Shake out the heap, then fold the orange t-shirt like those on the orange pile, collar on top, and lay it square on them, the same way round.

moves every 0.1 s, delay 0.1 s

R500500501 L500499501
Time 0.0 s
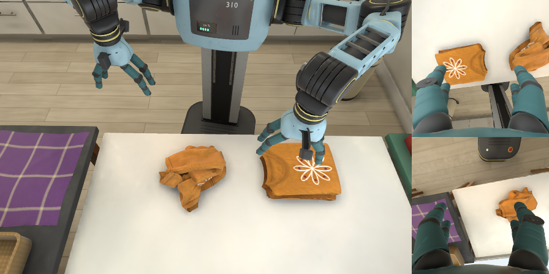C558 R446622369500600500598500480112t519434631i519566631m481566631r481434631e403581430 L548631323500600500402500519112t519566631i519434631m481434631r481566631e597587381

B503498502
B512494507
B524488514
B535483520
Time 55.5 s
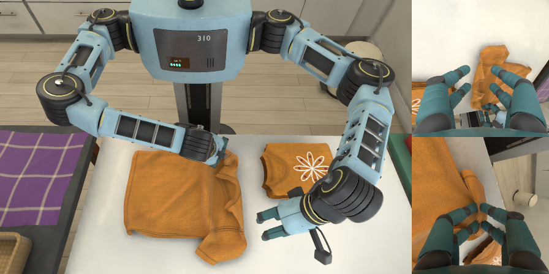C558 R507672346525587543542450576000t518490629i519506628m481508629r481492628e421608343 L537651284466594500409467476034t518525631i519475631m481475631r481525631e589608353

Rt500502500i500497499m500495498r500505499
Rt500501500i500499500m500497499r500502500
Rt500500501i500501501m500499500r500501501
Ri500502501m500500501r500500501
Rt500499500i500502501r500499500
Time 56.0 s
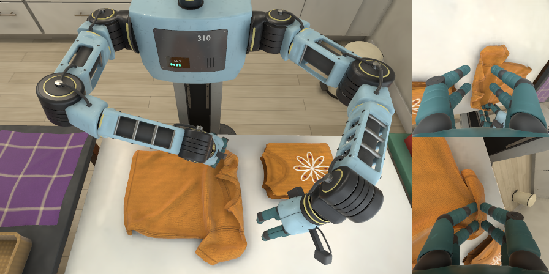C558 R507672346525587543542450576002t518489630i519507629m481509630r481491630e421608343 L537651284466594500409467476034t518525631i519475631m481475631r481525631e589608353

Rr500499500
Ri500501501m500501500
Rt500500501i500501501r500499501
Rt500500501i500501501
hold
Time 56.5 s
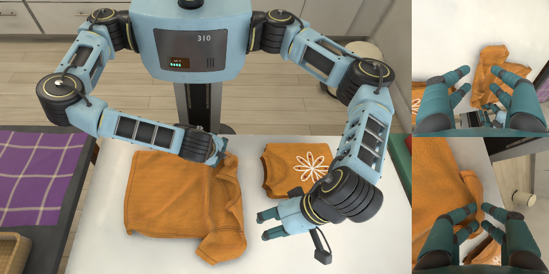C558 R507672346525587543542450576005t518489630i519509630m481509630r481490630e421608343 L537651284466594500409467476034t518525631i519475631m481475631r481525631e589608353

Ri500501500
R499500501t500497500i500504500m500505501r500497500
hold
Ri500504501m500504501
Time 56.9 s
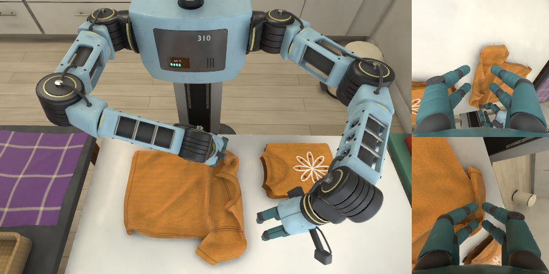C558 R507673346525587543542450576009t518487631i519512631m481512631r481488631e421608343 L537651284466594500409467476034t518525631i519475631m481475631r481525631e589608353

hold
hold
R500499501500500502500i500501500m500501500r500499500
R500499502499500505500t500499500i500502500m500502500r500498500
R501499502498500508500
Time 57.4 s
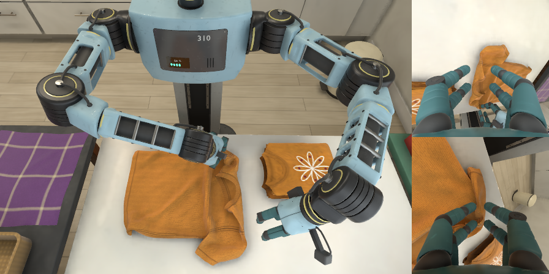C558 R507672346523587543543451576013t518486631i519514631m481514631r481486631e422608343 L537651284466594500409467476034t518525631i519475631m481475631r481525631e589608353

R501499503497501511500t500497500i500503500m500503500r500497500
R502499503497501513500i500502500m500502500
R502499503496501514500t500497500i500503500m500503500r500497500
R502500503496500515500i500502500
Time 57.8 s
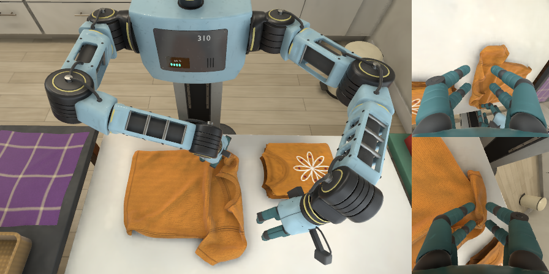C558 R507672347511591540550460577018t518483631i519517631m481517631r481483631e429604343 L537651284466594500409467476034t518525631i519475631m481475631r481525631e589608353

R502499503496500515500t500498500i500503500m500503500r500497500
R502499504496500515500i500502500m500502500
R502499504496501515500t500498500i500502500m500502500r500498500
R502501504497501513500
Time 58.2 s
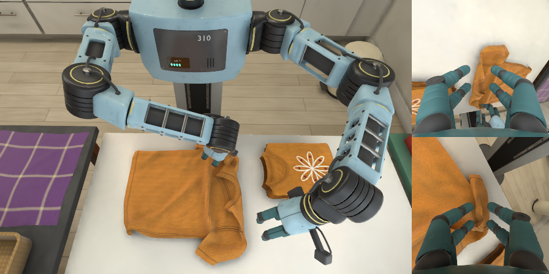C558 R508672348494593536557473578023t518481631i519520631m481520631r481480631e439601344 L537651284466594500409467476034t518525631i519475631m481475631r481525631e589608353

R503502503497501511500
R502506503
R502509503499500503500
R501511503
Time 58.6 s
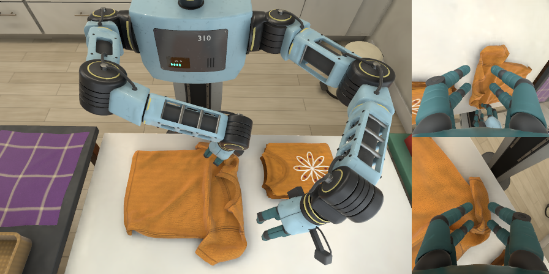C558 R509674348485593534560481578025t518480631i519520631m481520631r481480631e445601345 L537651284466594500409467476034t518525631i519475631m481475631r481525631e588608353

R501509503
R500506502
hold
hold
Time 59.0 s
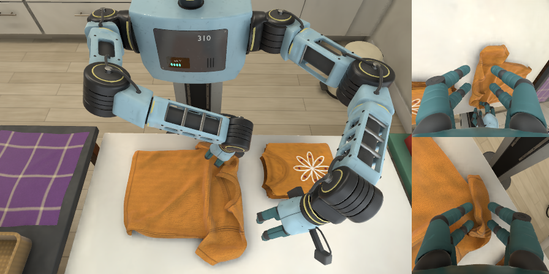C558 R509677349485593535560481578025t518480631i519520631m481520631r481480631e446603345 L537651284466594500409467476034t518525631i519475631m481475631r481525631e588608353

hold
R499499501
Rt500501500i500499500m500499500
Rt500504499i500493498m500493498r500506499
Rt500503500i500497500m500497500r500503500
Rt500504499i500492498m500492498r500507498
Rt500503501i500497501m500497501r500503501
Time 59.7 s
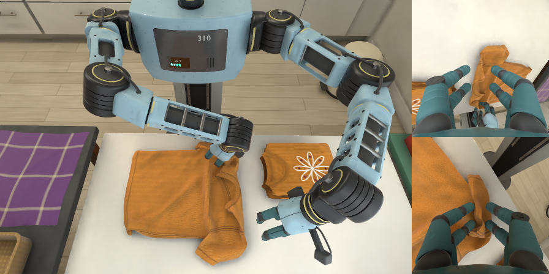C558 R509677349485593534560481578017t518483630i519516631m481516631r481484630e446602345 L537651284466594500409467476034t518525631i519475631m481475631r481525631e589608353

Rt500503499i500494498m500495498r500505498
Rt500510496i500484493m500484493r500516494
Rt500517492i500475487m500475487r500525487
Rt500516493i500477488m500477488r500523488
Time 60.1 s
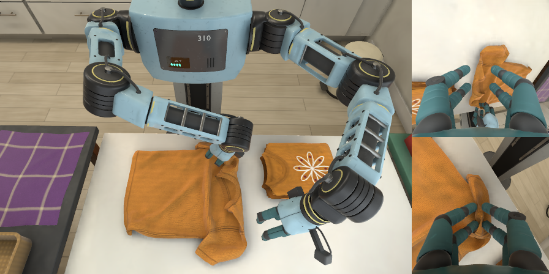C558 R509677349485593534560481578000t518490628i519506627m481508628r481492628e446602345 L537651284466594500409467476034t518525631i519475631m481475631r481525631e589608353

Rt500515493i500478487m500476486r500524486
Rt500516492i500477486m500475485r500525485
Ri500476485m500474484r500526484
Rt500517492
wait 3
R501497502498501500500t500517491i500475484
R503495502496502499500
R506491503494504498500
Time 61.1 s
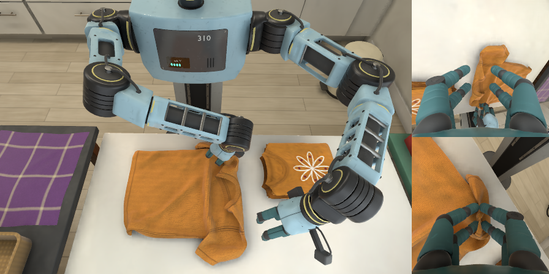C558 R510676349486593533560482578000t518490629i519506628m481507628r481492628e446602345 L537651284466594500409467476034t518525631i519475631m481475631r481525631e588608353

R509489504492505498500
R512488504490507497500
R514490505489507497500
R515493505489508497500
